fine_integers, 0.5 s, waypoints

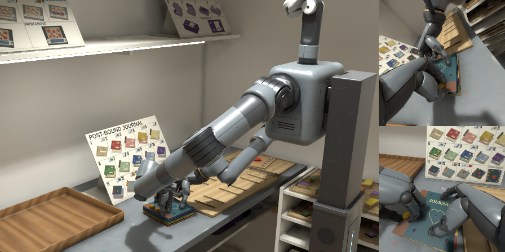R 449 182 46, 9 51 -85, 97 -23 -4, 54, tips 20 -1 124, 28 95 125, 6 44 74, -13 41 65. L 427 268 48, 1 -4 -100, -31 95 -4, 12, tips 16 -32 123, 25 -59 123, 6 -64 123, -13 -40 65. Base. Camera -516 1481 806, 55 -79 -27, -82 -58 3
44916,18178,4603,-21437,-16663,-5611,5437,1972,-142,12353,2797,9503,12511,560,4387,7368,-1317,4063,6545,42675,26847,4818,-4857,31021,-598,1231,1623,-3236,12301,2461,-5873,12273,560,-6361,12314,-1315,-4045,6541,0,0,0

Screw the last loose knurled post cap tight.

45062,18127,3779,-21526,-16724,-5514,5237,1647,-58,12354,2749,9291,12526,560,4388,7380,-1318,4063,6555,42867,27119,4115,6564,30908,-747,0,1994,-5670,11395,2360,-5063,12060,560,-5142,11910,-1320,-4048,6016,-16,0,2
